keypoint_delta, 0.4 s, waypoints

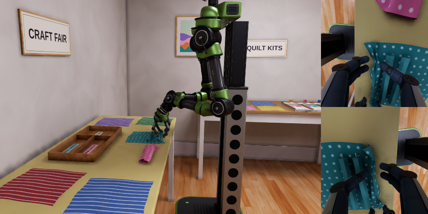R 17 483 1769, 1 100 0, 100 -1 -8, 24, tips 0 -21 145, 12 20 147, -12 20 147. L 5 481 1628, 1 100 0, -100 1 8, 24, tips 0 21 145, 12 -20 147, -12 -20 147. Base. Camera 1326, 0 18 98, 100 -1 0

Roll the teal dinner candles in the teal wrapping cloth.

R498524500507500499507498499t500500500i500500500m500500500 L497524486503501500512498499t500501501i500500500m500500501 B500500500
